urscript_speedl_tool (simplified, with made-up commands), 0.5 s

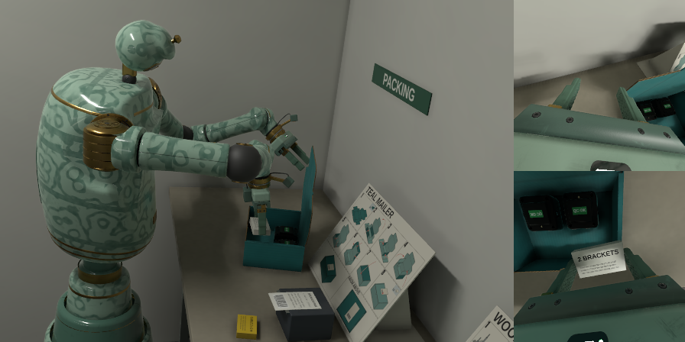R 83 749 1618, 12 99 2, 13 1 -99, 83. L 224 668 1954, 75 59 -30, -36 -1 -93, 67. Base. Camera 869, 3 34 94, 100 -10 0

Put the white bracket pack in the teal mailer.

right: speedl(in_tool([0.045, -0.149, 0.083, -0.05, 0.00, 0.32]), a=5)
right: rq_move(67)
left: speedl(in_tool([0.000, 0.000, 0.000, 0.00, 0.00, 0.00]), a=5)
left: rq_move(100)
set_base([0.000, 0.000, 0.000])
